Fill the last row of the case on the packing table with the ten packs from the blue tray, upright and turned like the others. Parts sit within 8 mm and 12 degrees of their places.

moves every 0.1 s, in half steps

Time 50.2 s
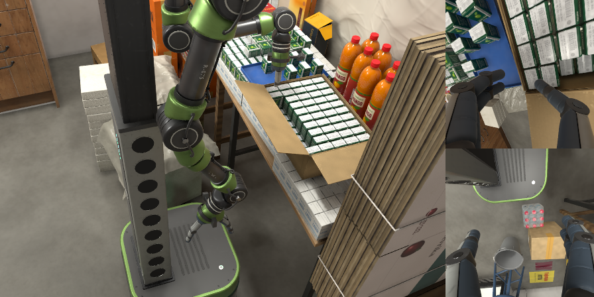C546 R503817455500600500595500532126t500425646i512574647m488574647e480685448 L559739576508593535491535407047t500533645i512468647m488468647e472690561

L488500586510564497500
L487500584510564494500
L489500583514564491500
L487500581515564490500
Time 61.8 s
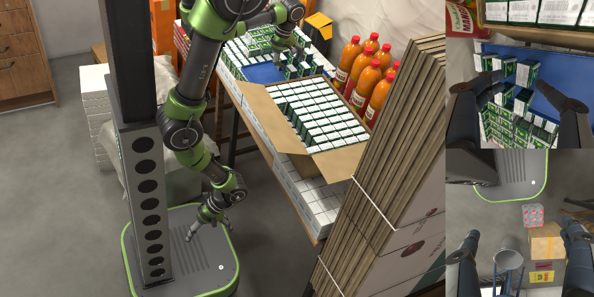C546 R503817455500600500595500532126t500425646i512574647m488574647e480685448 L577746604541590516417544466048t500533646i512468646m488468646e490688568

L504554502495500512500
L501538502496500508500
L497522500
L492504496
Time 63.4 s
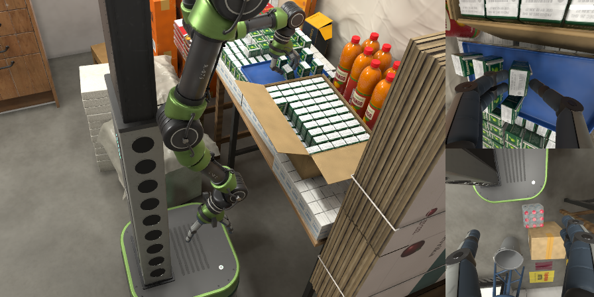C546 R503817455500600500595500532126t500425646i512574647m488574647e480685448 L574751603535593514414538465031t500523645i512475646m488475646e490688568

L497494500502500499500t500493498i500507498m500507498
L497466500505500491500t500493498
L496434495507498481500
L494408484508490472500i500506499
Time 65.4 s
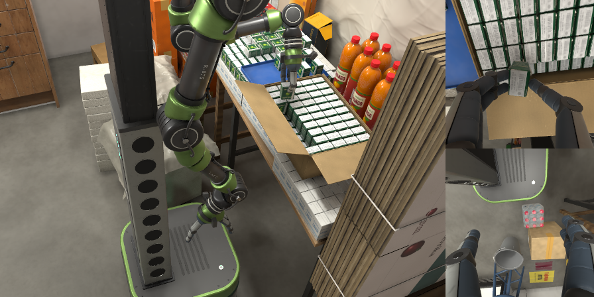C546 R503817455500600500595500532126t500425646i512574647m488574647e480685448 L567733552503600501517501401030t500523645i512476646m488476646e477690562

L492504450488462505500
L494502471493478501500
L497500490497490500500
hold
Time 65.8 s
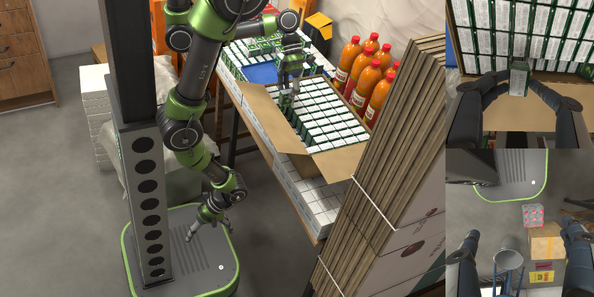C546 R503817455500600500595500532126t500425646i512574647m488574647e480685448 L566734545501600496534496406030t500523645i512476646m488476646e474690561

hold
L500504497508500501500
L500512494517500501500
L501530492518500503500
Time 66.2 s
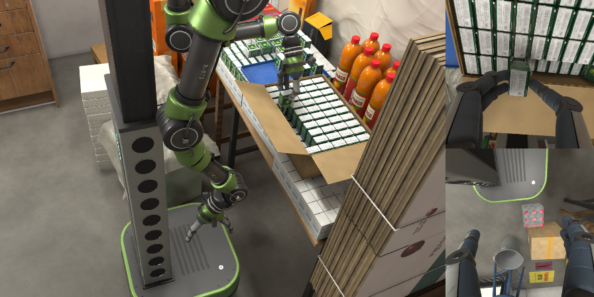C546 R503817455500600500595500532126t500425646i512574647m488574647e480685448 L566735545500600502534502406030t500523645i512476646m488476646e474690561

L502548493517500504500
L502564490521500506500
L504566486525500508500
L503556485529500510500
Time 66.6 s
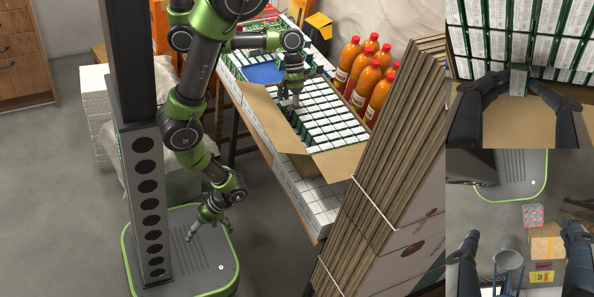C546 R503817455500600500595500532126t500425646i512574647m488574647e480685448 L567746543496599516534516407030t500523645i512476646m488476646e477690561

L504542486529500510500
L502526490522500508500
L500514494514500504500t500495499i500505499m500504499
Lt500498500i500502500m500501500
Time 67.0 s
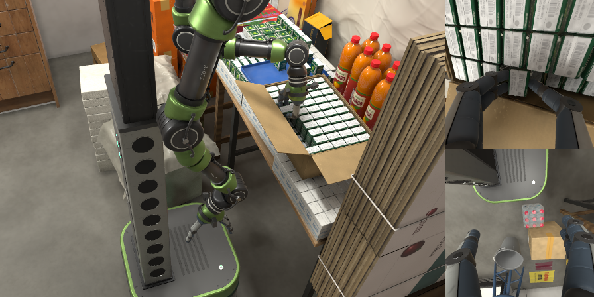C546 R503817455500600500595500532126t500425646i512574647m488574647e480685448 L568751542491595529533530410030t500523645i512476646m488476646e482689559

Lt500501500i500499500m500499500
Lt500502500i500498500m500498500
Lt500502500i500498500m500498500
hold
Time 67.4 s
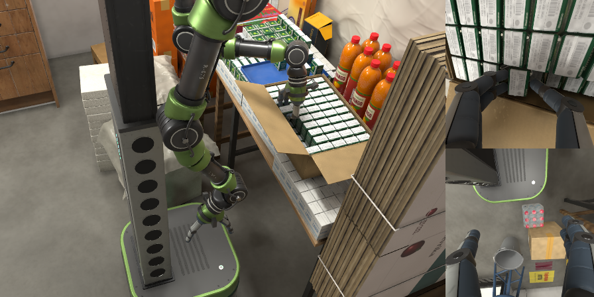C546 R503817455500600500595500532126t500425646i512574647m488574647e480685448 L568751542492595529533530410034t500525645i512474647m488474646e482689559

hold
L499492498
L497478500t500504500i500496500m500497500
L497452503500502500500t500507500i500494500m500495500
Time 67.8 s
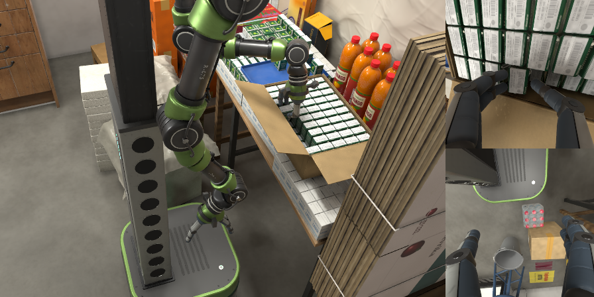C546 R503817455500600500595500532126t500425646i512574647m488574647e480685448 L567749542492595529533530410039t500528645i512472647m488472646e482689559

L497434513500508500500
L500438547504526499500m500497500
L500458584507544499500
L499480611509558498500t500501500
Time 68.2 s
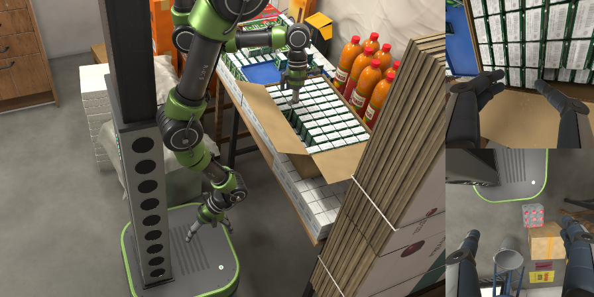C546 R503817455500600500595500532126t500425646i512574647m488574647e480685448 L568739552498595532516532407047t500532645i512468647m488469646e481689560

L498492619509564498500
L498498619509564498500
L498500619509564498500
L498500619510564497500
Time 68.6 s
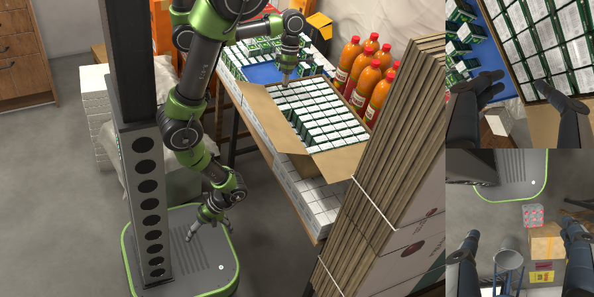C546 R503817455500600500595500532126t500425646i512574647m488574647e480685448 L568739574513593534479536409048t500533645i512468647m488468646e479690562

L498500619510566497500
L498500616513564494500
L498500616514564491500
L498502616514564491500
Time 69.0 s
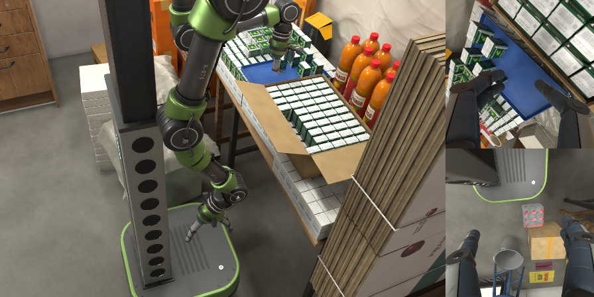C546 R503817455500600500595500532126t500425646i512574647m488574647e480685448 L568739595531590531447544427048t500533645i512468647m488468646e479690563

L498502619513564494500
L499506621512564498500
L501510617510562502500
L501514598507552505500
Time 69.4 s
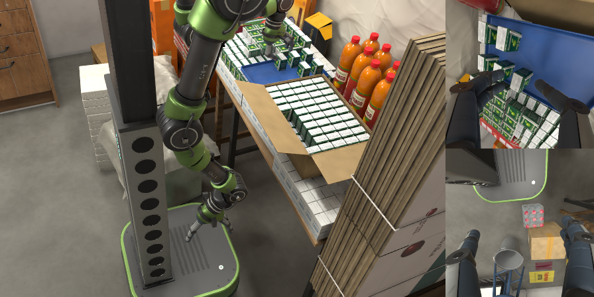C546 R503817455500600500595500532126t500425646i512574647m488574647e480685448 L569740616543588521424548456048t500533645i512468647m488468646e483689567

L501512572507538505500
L501508541504522502500
hold
hold
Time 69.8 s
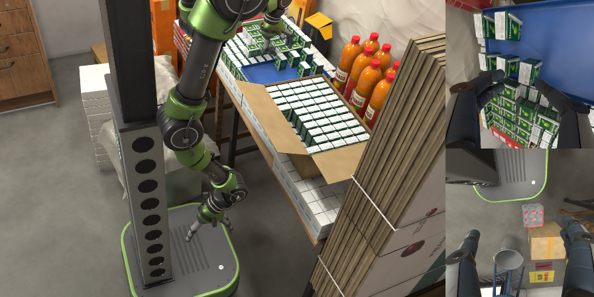C546 R503817455500600500595500532126t500425646i512574647m488574647e480685448 L569742623544588517418547467048t500533645i512468647m488468646e487688571

hold
hold
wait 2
L500498497
hold
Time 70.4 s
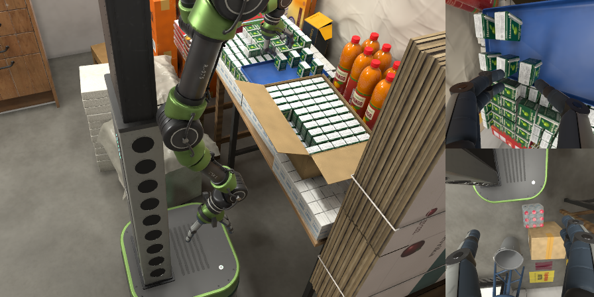C546 R503817455500600500595500532126t500425646i512574647m488574647e480685448 L569742623544588517418547467048t500533645i512468647m488468646e487688571

hold
hold
L500524500498500507500
L501550502496500514500
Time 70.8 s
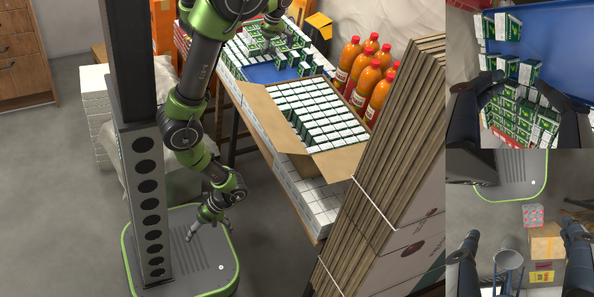C546 R503817455500600500595500532126t500425646i512574647m488574647e480685448 L569743623543589517418546467048t500533645i512468647m488468646e488688572

L503562503494500518500
L504554502494500515500
L501538502
L497522500
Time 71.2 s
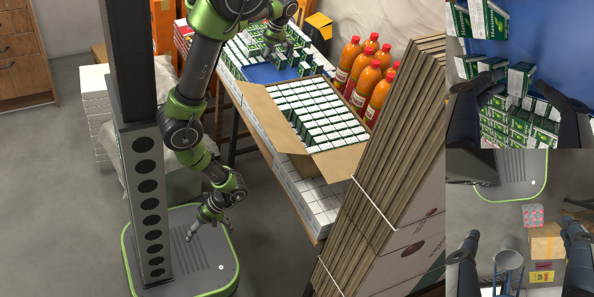C546 R503817455500600500595500532126t500425646i512574647m488574647e480685448 L570753624535593514414537466048t500533645i512468647m488468646e494686575

L492504496
L486490493i500501500
L484486493t500497500i500503500m500503500
L484486493t500494499i500505499m500505499
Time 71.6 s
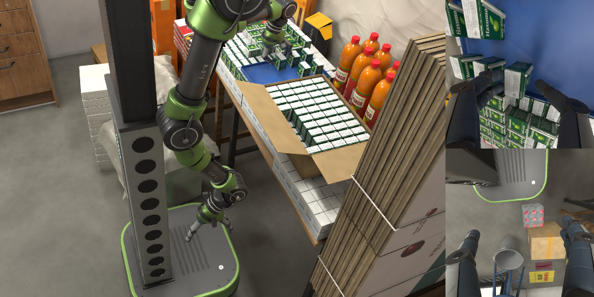C546 R503817455500600500595500532126t500425646i512574647m488574647e480685448 L568753623535593514414537465047t500532645i512469647m488469646e492687574

L485488494t500492499i500507499m500507499
L488488495t500495499m500505499
L491492495t500494499i500506499m500506499
Lt500500501i500502500m500501501
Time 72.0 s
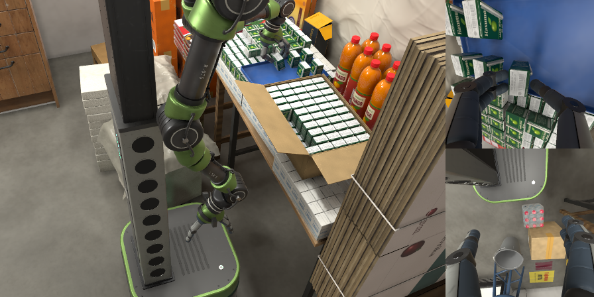C546 R503817455500600500595500532126t500425646i512574647m488574647e480685448 L566751622535593514414537465033t500525644i512475646m488475645e490687573

Lt500503502i500504501m500502502
Lt500500501i500500501m500499501
Lt500496499i500503499m500502499
Lt500490497i500507498m500506498
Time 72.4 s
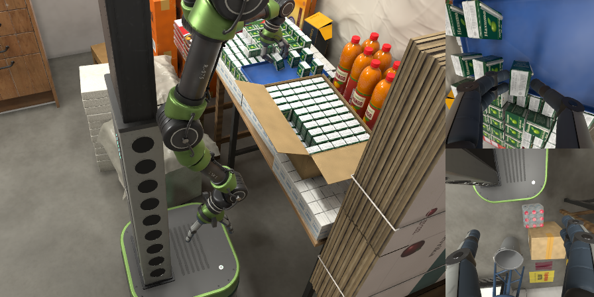C546 R503817455500600500595500532126t500425646i512574647m488574647e480685448 L566751622535593514414537465033t500526645i512476647m488476647e490687573

hold
L499492498502498499500m500506499
L497464500506498492500
L496432495510498484500
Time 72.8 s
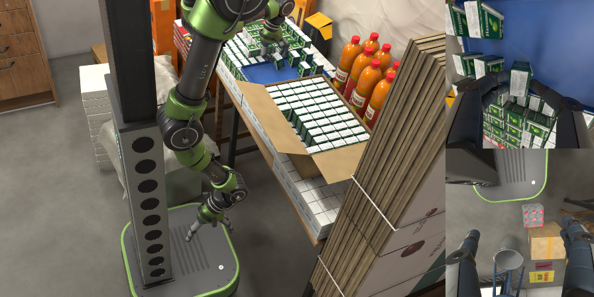C546 R503817455500600500595500532126t500425646i512574647m488574647e480685448 L566749622536592515415539465030t500524644i512477646m488477646e489688572

L496406477512490474500
L496402451508478469500
L499428418495464473500
L502464394480452480500
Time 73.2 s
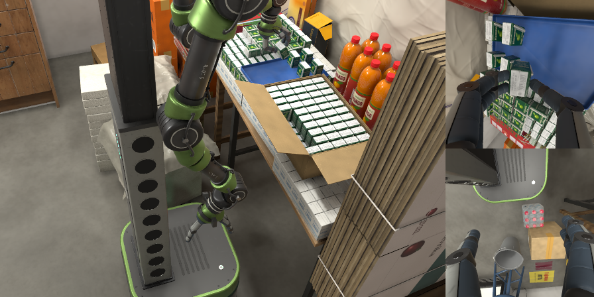C546 R502817455500600500595500532126t500425646i512574647m488574647e480685448 L566733615548584525427554458030t500524644i512477646m488477646e479690565

L505488381468446490500
L506498380463446497500
L506500383460446505500
L506500386459448511500
